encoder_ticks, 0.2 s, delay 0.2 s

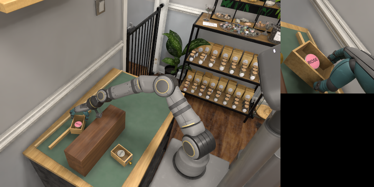R joints 32 52 38 83 6 13 -48, 651 22 91, 17 8 -98, 88 43 19, 53, tips 13 8 105, 18 73 105, 3 74 105. Torso joints 483. Base. Camera 101 537 939, 29 -68 -68, -89 -44 7
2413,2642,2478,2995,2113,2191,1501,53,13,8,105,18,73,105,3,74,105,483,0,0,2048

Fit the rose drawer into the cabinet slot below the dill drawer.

2414,2768,2580,2832,2053,2396,1336,39,14,32,101,18,59,105,3,64,103,483,0,0,2048
